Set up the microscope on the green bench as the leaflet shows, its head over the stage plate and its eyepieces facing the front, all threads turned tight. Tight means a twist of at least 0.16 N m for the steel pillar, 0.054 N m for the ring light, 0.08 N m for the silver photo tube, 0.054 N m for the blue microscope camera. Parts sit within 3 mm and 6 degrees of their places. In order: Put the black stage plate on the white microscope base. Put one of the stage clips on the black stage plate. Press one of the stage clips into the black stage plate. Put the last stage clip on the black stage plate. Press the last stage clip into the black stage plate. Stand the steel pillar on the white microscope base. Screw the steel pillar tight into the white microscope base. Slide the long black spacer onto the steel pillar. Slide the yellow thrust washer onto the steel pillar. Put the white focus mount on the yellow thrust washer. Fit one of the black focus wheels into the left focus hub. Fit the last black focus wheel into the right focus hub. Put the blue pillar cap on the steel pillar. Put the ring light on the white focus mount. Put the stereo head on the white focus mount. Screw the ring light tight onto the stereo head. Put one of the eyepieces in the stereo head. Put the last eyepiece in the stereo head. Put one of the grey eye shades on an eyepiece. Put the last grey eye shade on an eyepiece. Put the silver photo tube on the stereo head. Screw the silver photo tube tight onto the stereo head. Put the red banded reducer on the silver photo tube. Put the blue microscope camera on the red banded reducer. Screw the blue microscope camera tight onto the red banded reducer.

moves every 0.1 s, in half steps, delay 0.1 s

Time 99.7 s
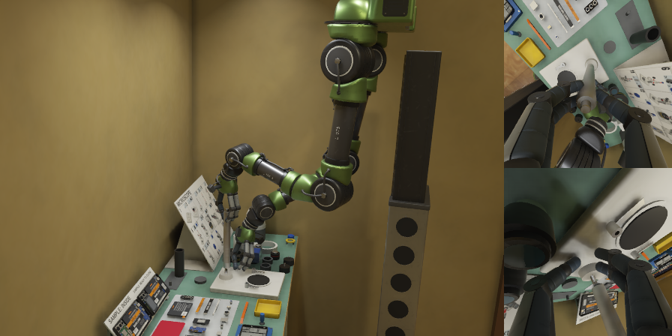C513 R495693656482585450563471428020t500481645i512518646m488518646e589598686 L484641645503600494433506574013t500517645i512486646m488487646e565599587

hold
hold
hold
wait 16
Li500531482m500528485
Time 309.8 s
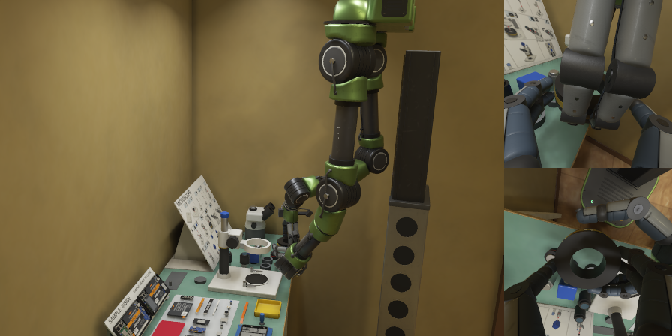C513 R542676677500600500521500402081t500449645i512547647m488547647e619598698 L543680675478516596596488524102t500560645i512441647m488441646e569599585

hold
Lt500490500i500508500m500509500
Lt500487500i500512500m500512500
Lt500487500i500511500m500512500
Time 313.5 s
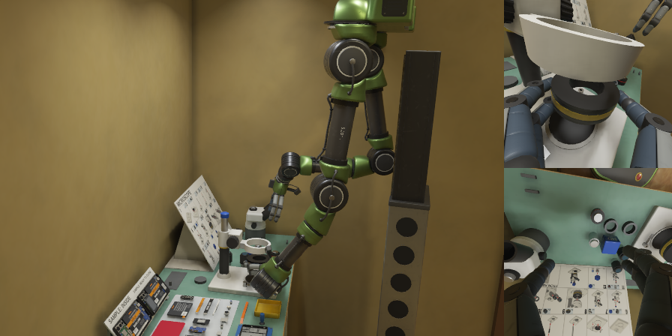C513 R523657713470595497506499400099t500441645i512558646m488558646e625597686 L513683640466521591592490537074t500547645i512446647m488465647e559599584

R444496650496518534500
R448504649497518532500
R452514642497518532500 L502498501
R460524622497516526500
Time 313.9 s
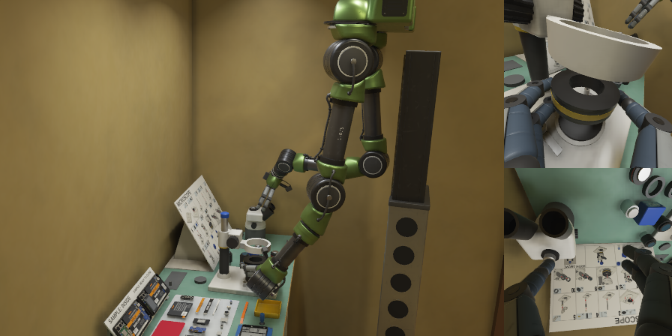C513 R512657741451587499495496400099t500441645i512558646m488558646e614598684 L512683639465522591592490538074t500547645i512446646m488465647e559599584

R475536580499512518500
R486538540
R497528512
hold
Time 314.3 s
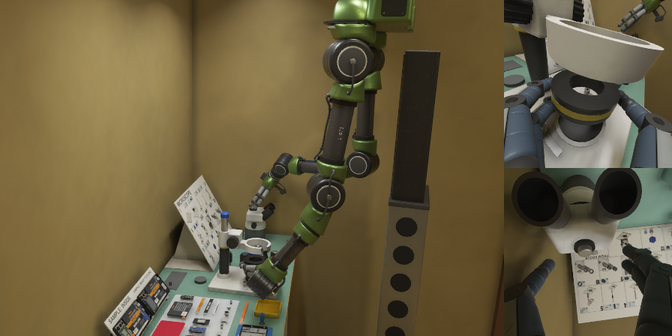C513 R508663751444583500491494401099t500441645i512558646m488558646e608599686 L512683639465522591592490538074t500547645i512446646m488465647e560599584

hold
hold
hold
Rt500494500i500506500m500506500
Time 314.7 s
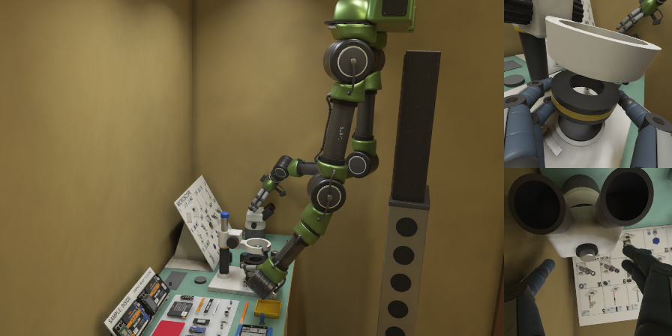C513 R508663751444583501490495401099t500441645i512558646m488558646e608599686 L512683639465522591592490538074t500547645i512446646m488465647e560599584

Rt500493500i500507500m500507500
hold
hold
hold
hold
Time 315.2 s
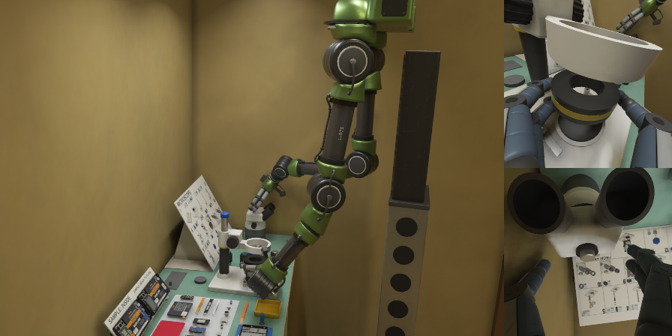C513 R508663751444583501490495401113t500434645i512564647m488564646e608599686 L512683639465522591592490538074t500547645i512446646m488465647e560599584

R502504499
R501518498
R501532498
R501540498
R502542499
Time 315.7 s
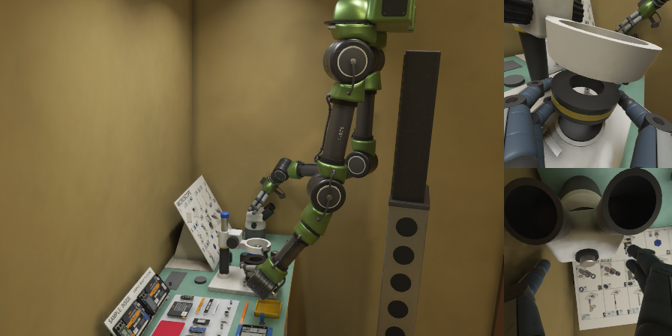C513 R508668751444583501490495401113t500434645i512564647m488564646e607599687 L512683639465522591592490538074t500547645i512446646m488465647e560599584

R502538499
R502532499
hold
R502508499
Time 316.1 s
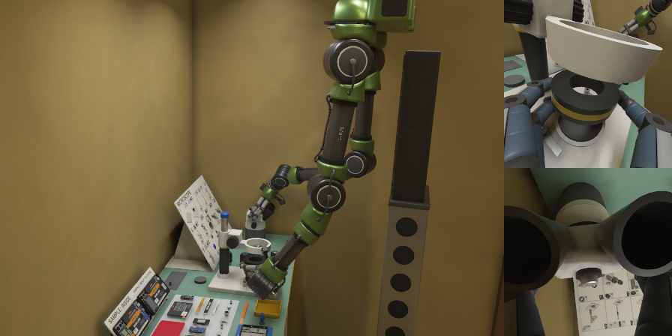C513 R508674751444583501490495401113t500434645i512564647m488564646e606599688 L512683639465522591592490538074t500547645i512446646m488465647e560599584

hold
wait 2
Rt500506500i500495500m500494500
hold
Rt500506500i500495500m500494500
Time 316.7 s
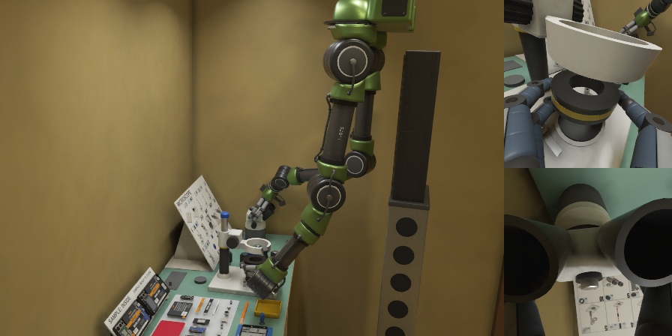C513 R508674751444583501490495401105t500438645i512561647m488560646e606599688 L512683639465522591592490538074t500547645i512446646m488465647e560599584

Rt500501500i500495500m500494500
Ri500495500m500494500
Ri500495500m500499500
Rt500515501i500491501m500490501
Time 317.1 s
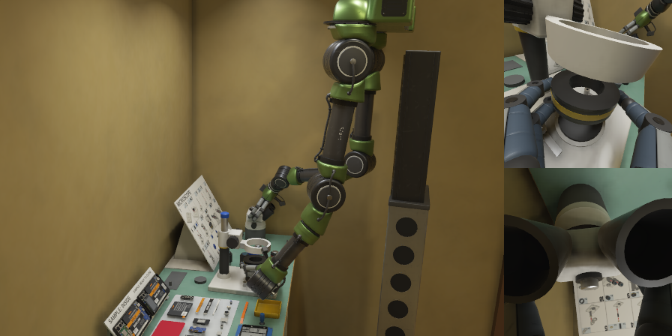C513 R508674751444583501490495401102t500438645i512557646m488557646e606599688 L512683639465522591592490538074t500547645i512446646m488465647e560599584

Rt500532500i500480501m500478501
Rt500546495i500468499m500466499
Rt500545495i500467499m500465498
Rt500546494i500465498m500463497
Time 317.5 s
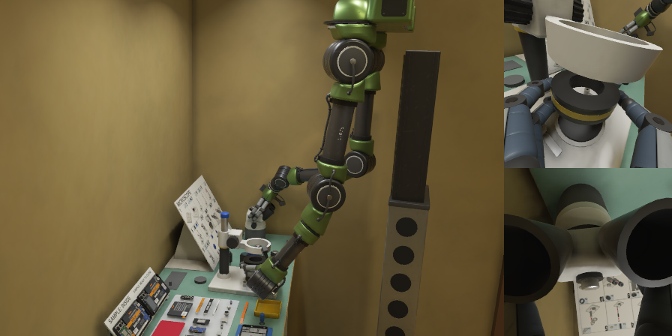C513 R508674751444583501490495401097t500442645i512557646m488557646e606599688 L512683639465522591592490538074t500547645i512446646m488465647e560599584

Rt500545494i500464498
R501492498
R501478498
R502462499
R500450500
R500450500
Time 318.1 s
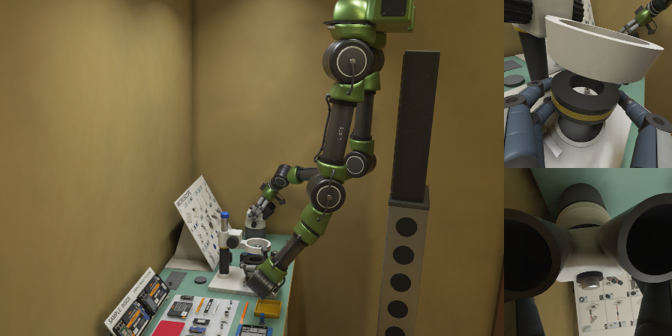C513 R508670751444583501490495401097t500442645i512557646m488557646e607599687 L512683640465522591592490538074t500547645i512446646m488465647e560599584

hold
R502480499
R502484499
hold
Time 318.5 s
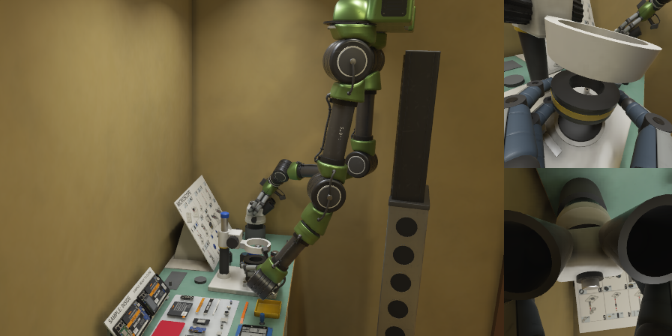C513 R508667751444583501490495401097t500442645i512557646m488557646e608599687 L512683639465522591592490538074t500547645i512446646m488465647e560599584

hold
R502472499
R503454497
R503432490
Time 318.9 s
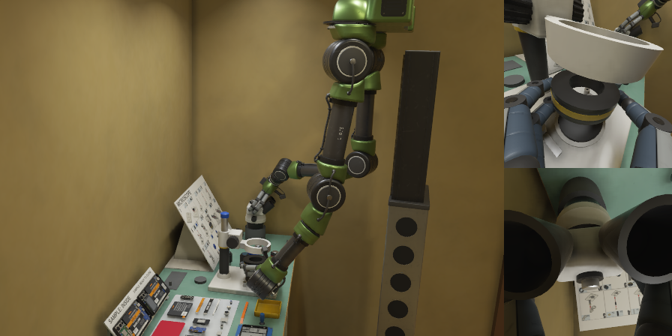C513 R508664751444583501490495401097t500442645i512557646m488557646e608599686 L512683640465522591592490538074t500547645i512446646m488465647e560599584

R504426478
R504428449499498498500
R503432420499496498500
R505440397499494496500
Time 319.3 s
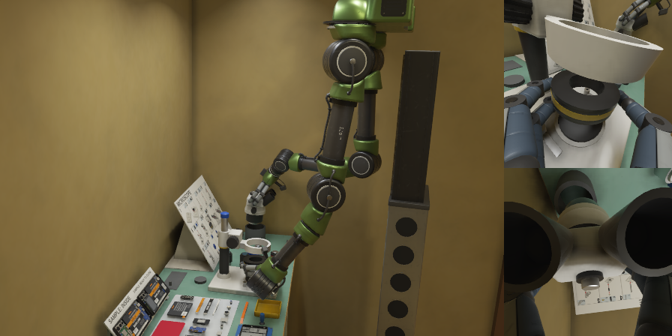C513 R508652742445583500491494401097t500442645i512557647m488557646e613599684 L512683640465522591592490538074t500547645i512446646m488465647e560599584

R504444387499494496500
R504450385499492496500
R505454383
R505456383499492498500
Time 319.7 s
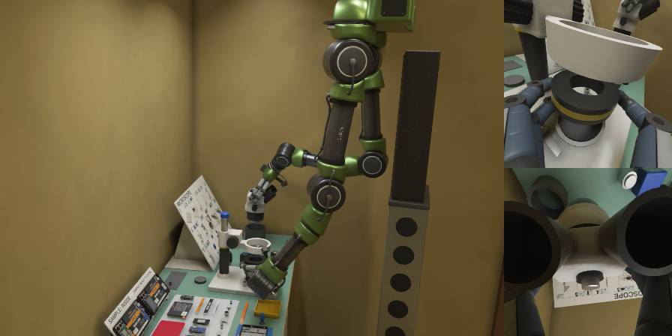C513 R508645726446584499494495400097t500442645i512557647m488557646e620598684 L512683639465522591592490538074t500547645i512446646m488465647e560599584

R507458381499494498500
R506458381499492498500
R507460381499494498500
R507462381499492498500
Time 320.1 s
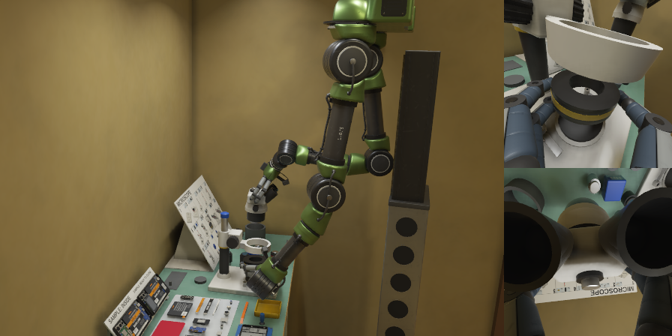C513 R509639703447585496498495400097t500442645i512557647m488557646e624597689 L512683639465522591592490538074t500547645i512446646m488465647e560599584

R507462381499492498500
R507462381501492498500
R508464379501494498500
R510466380501494498500
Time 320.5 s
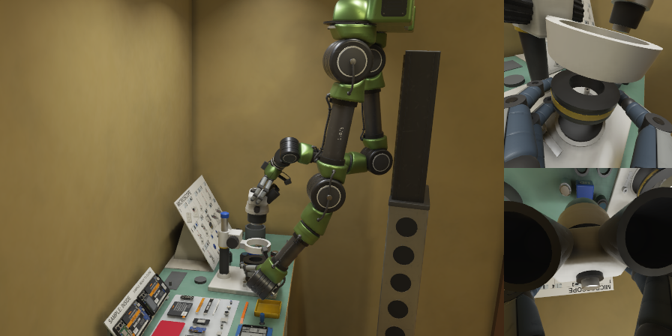C513 R509634686448585495501495400097t500443645i512557647m488557646e621597694 L512683639465522591592490538074t500547645i512446646m488465647e560599584

R508466379499494498500
R510468380499492498500
R508472379
R509478378500492500500
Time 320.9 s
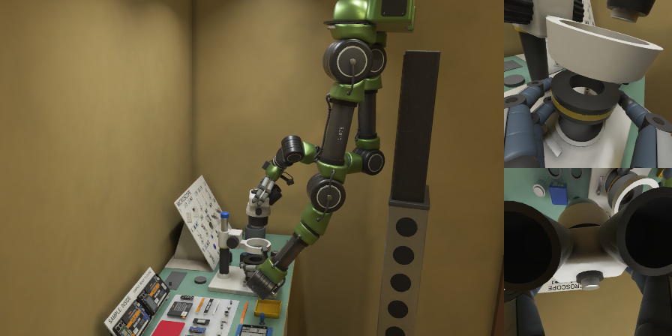C513 R510630666449586493505495400097t500443645i512557647m488557646e613599695 L512683639465522591592490538074t500547645i512446646m488465647e560599584

R507484377498494501500
R503500382498494501500
R500516394498494501500
R498532427498496501500
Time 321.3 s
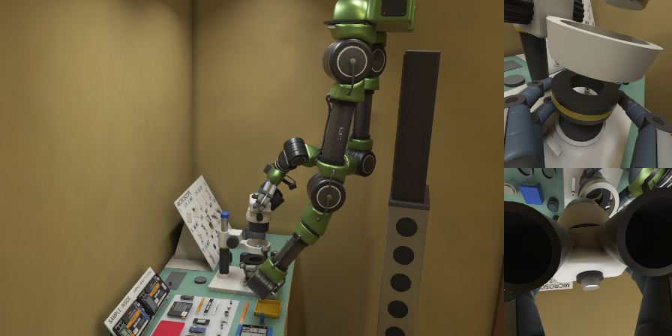C513 R510630646448585491508495400097t500443645i512557647m488557646e604599689 L512683639465522591592490538074t500547645i512446646m488465647e560599584

R501536461
R503526488
hold
R506498502
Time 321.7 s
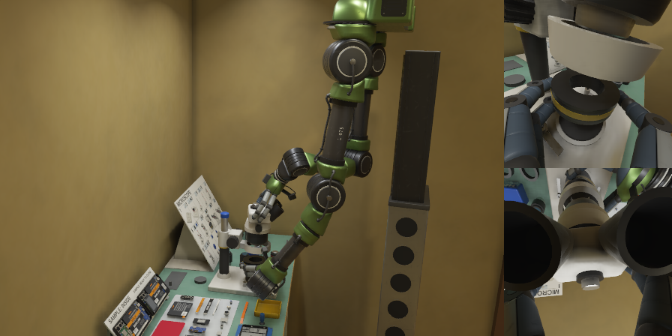C513 R510636640447584490509494401097t500443645i512557647m488557646e602599688 L512683639465522591592490538074t500547645i512446646m488465647e560599584

hold
hold
hold
R504498501501500496500
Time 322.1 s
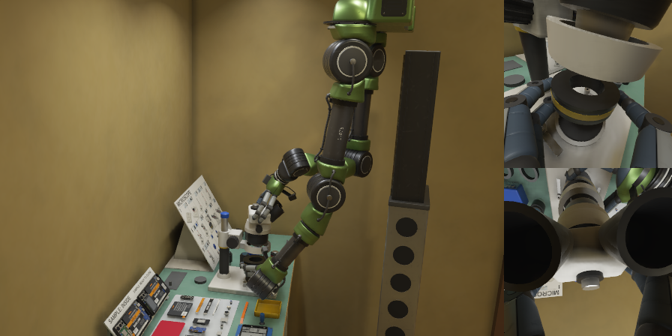C513 R510636640447584490509494401097t500443645i512557647m488557646e602599688 L512683639465522591592490538074t500547645i512446646m488465647e560599584

R504502501
R504502501501500496500
R504502501
R504504501
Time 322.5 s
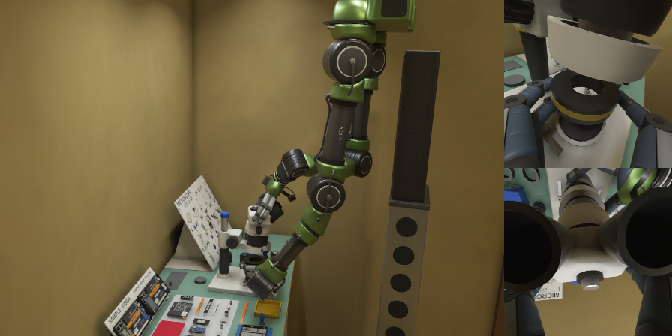C513 R510637640449585491509494401097t500443645i512557647m488557646e602599688 L512683639465522591592490538074t500547645i512446646m488465647e560599584

R504508501
R504512501
R504512501
hold
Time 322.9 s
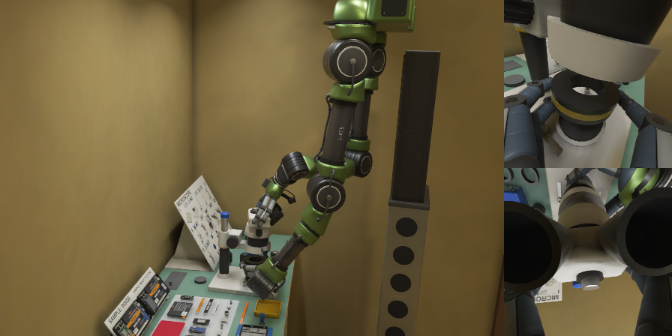C513 R510640640449585491509494401097t500443645i512557647m488557646e602599688 L512683639465522591592490538074t500547645i512446646m488465647e560599584

R504500501
hold
hold
hold
hold
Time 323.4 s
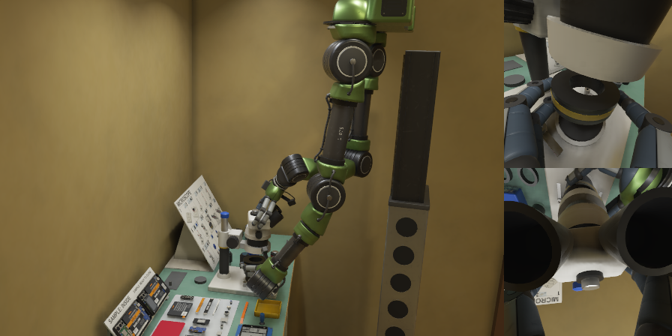C513 R510641641449585491509494401097t500443645i512557647m488557646e602599688 L512683639465522591592490538074t500547645i512446646m488465647e560599584

hold
R506492502
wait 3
R504494501501502498500 Li500523500
R504498501501506498500
R504500501500510500500
R506502502500512500500
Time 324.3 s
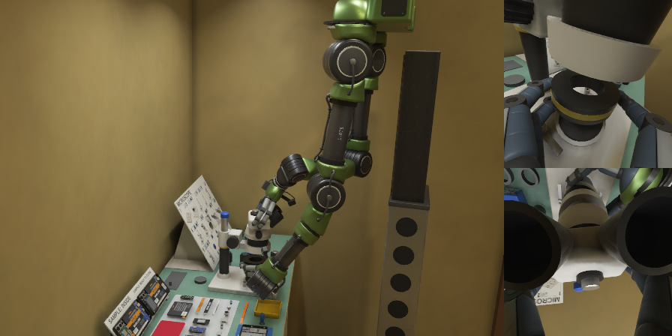C513 R510642641449586493505495400097t500443645i512557647m488557646e602599687 L512683639465522591592490538074t500547645i512446646m488465647e560599584

R506500502500512500500
R505500504500512500500
R505500504500512500500
R505502504499510498500
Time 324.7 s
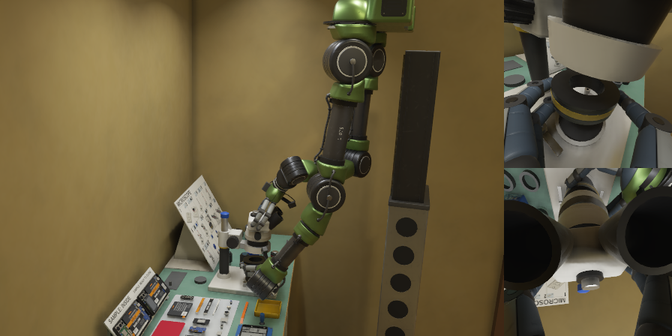C513 R510643641448585496498495400097t500443645i512557647m488557646e601599686 L512683639465522591592490538074t500547645i512446646m488465647e560599584

R506502502499510498500
R504502501499510498500
R504500501500512500500
R504500501500512500500
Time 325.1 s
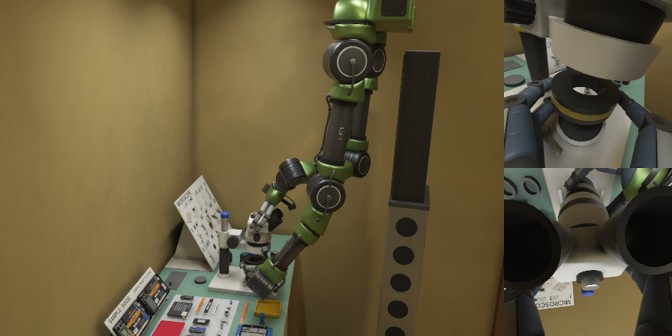C513 R510644642448586499492494401097t500443645i512557647m488557646e599599685 L512683639465522591592490538074t500547645i512446646m488465647e560599584

R506500502500512500500
R505502504501512498500
R505504504501510498500
R503508503501510498500
